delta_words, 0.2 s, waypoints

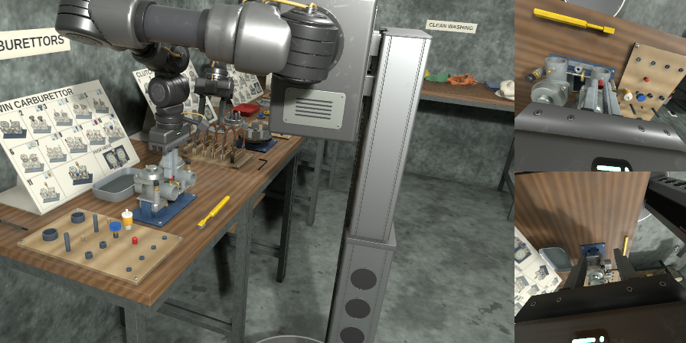R -119 379 1248, -8 94 -33, 97 0 -22, 48. L -192 441 985, 0 100 0, -36 0 -93, 11. Base. Camera 1428, 3 40 92, 100 -6 0

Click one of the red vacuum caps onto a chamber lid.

R down 1 L down 10 tipaway 0 close 10 B500500499
